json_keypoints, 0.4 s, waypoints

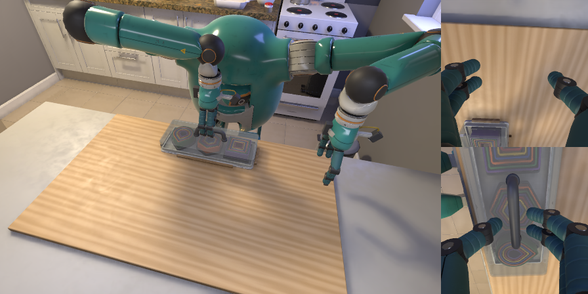R 340 -12 957, 0 1 -100, 100 -1 0, 29, tips 0 -24 145, 12 22 147, -12 22 146. L 412 321 959, -1 0 -100, 100 -2 -1, 81, tips 0 50 146, 12 -49 147, -12 -48 147. Base. Camera 906 135 1424, -72 -14 -68, -23 97 4
{"right": {"points": [340.3, -13.2, 1076.6, 316.1, -11.3, 956.6, 364.7, -11.7, 956.6], "thumb": [0.0, -23.5, 145.3], "index": [11.5, 22.2, 146.6], "middle": [-11.5, 22.0, 146.2]}, "left": {"points": [413.2, 321.4, 1079.5, 462.8, 320.5, 959.0, 361.3, 322.1, 959.9], "thumb": [0.0, 50.1, 145.8], "index": [11.5, -48.5, 146.6], "middle": [-11.5, -48.5, 146.8]}, "base": [0.0, 0.0, 0.000]}

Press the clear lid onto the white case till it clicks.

{"right": {"points": [341.2, -12.9, 1074.6, 314.4, -11.0, 954.6, 368.3, -11.4, 954.6], "thumb": [0.0, -26.8, 145.1], "index": [11.5, 25.3, 146.5], "middle": [-11.5, 25.2, 146.1]}, "left": {"points": [413.2, 321.4, 1079.5, 463.1, 320.5, 959.1, 361.2, 322.1, 960.0], "thumb": [0.0, 49.9, 145.8], "index": [11.5, -48.4, 146.6], "middle": [-11.5, -48.2, 146.7]}, "base": [0.1, 0.1, 0.000]}
